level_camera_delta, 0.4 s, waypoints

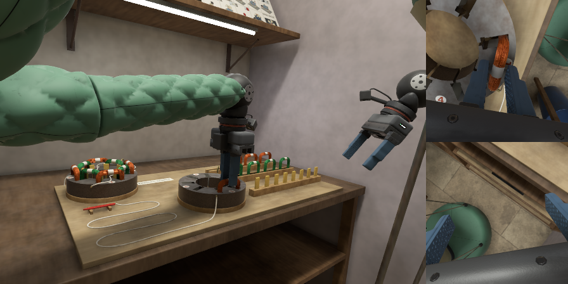R 367 121 636, -54 84 5, 10 0 99, 110. L 49 187 621, 0 100 0, 59 0 -81, 21. Base. Camera 1115, 1 15 99, 100 -6 0

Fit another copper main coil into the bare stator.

R500500499500500500500 L503469522500500500509 B500500500
